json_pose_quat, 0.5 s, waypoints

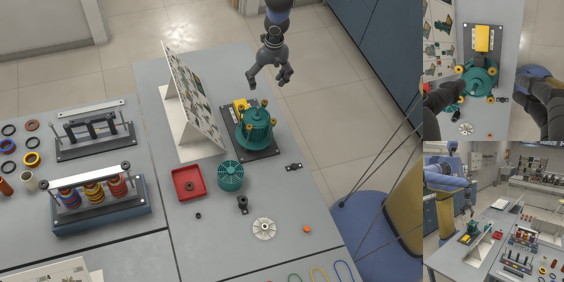R 582 -393 295, -2 0 -100, -100 0 2, 79, tips 0 -57 177, 15 45 178, -15 44 178. Base. Camera 1033 484 1357, -15 -54 -83, -96 27 0
{"arm": {"position": [0.582, -0.393, 0.295], "rotation": [0.008, 0.709, -0.705, -0.007], "gripper": 0.079, "thumb": [0.000, -0.057, 0.177], "index": [0.015, 0.045, 0.178], "middle": [-0.015, 0.044, 0.178]}, "base": [0.000, 0.000, 0.000]}

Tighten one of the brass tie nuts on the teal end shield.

{"arm": {"position": [0.582, -0.393, 0.269], "rotation": [0.004, 0.925, -0.380, -0.004], "gripper": 0.039, "thumb": [0.000, -0.037, 0.177], "index": [0.015, 0.021, 0.178], "middle": [-0.015, 0.021, 0.178]}}
